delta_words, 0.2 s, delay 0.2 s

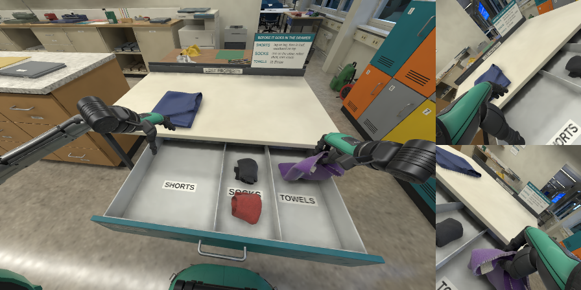R 325 386 304, -3 97 23, -9 -23 97, 6, tips 16 30 124, 22 52 126, 4 52 125, -12 46 121, -28 88 110. L -201 360 371, 4 99 10, -34 11 -93, 96, tips 15 11 123, 21 -105 125, 4 -104 125, -12 -105 122, -28 -100 105. Base. Head 6 36. Camera 1231, -1 73 68, 100 2 0

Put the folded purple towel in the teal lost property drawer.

R left 2 down 22 near 20 cw 2 close 6t504539482i496475488m500490495r501498499l500501500 L right 0t500500500i500500500m500499500r500500500l499497498 E499500
